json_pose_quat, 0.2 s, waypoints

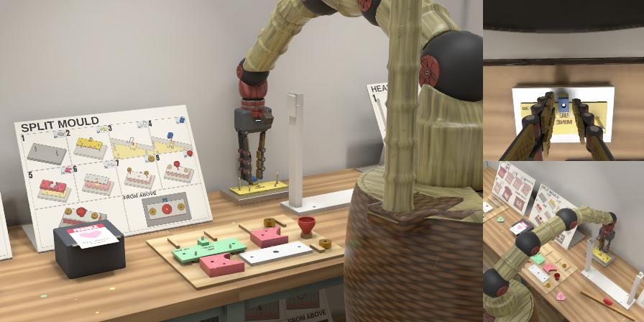R 805 -125 57, 0 1 -100, -8 -100 -1, 28. Camera -741 958 604, 80 -54 -26, -56 -83 -1
{"arm": {"position": [0.805, -0.125, 0.057], "rotation": [0.003, -0.999, 0.039, -0.002], "gripper": 0.028}}

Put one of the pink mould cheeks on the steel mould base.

{"arm": {"position": [0.803, -0.121, 0.082], "rotation": [0.003, -0.999, 0.039, -0.001], "gripper": 0.068}}
